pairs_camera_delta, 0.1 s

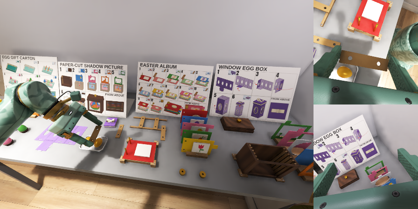R 575 -55 193, 34 -14 93, 90 33 -28, 110. L -235 105 446, 58 62 53, 2 63 -77, 85. Base. Head -22 39. Camera 508, 0 -78 -63

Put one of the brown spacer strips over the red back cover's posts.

R: position x=+0 y=+0 z=+0 | L: position x=+13 y=+4 z=+1 rotation rx=+0.0 ry=+0.8 rz=+0.6 grip=-10 | base forward=+0 left=+0 turn_left=+0.0 | head pan=+0.1 tilt=+0.0
